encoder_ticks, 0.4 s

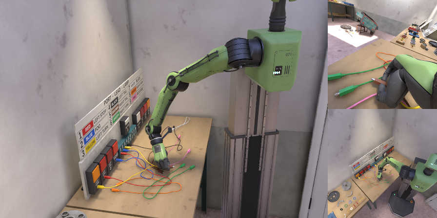R joints -57 41 51 52 61, -24 -468 14, 10 32 -94, 98 -19 4, 2, tips 18 33 106, 19 56 108, 7 43 70, -10 41 63. Torso joints 883. Base. Camera 1236 -633 877, -92 11 -39, 14 99 -4
1401,2512,2624,2636,2738,2,18,33,106,19,56,108,7,43,70,-10,41,63,883,0,0,2048

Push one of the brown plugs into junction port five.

1364,2545,2647,2679,2765,0,18,36,105,20,52,106,7,44,66,-10,41,60,883,0,0,2048
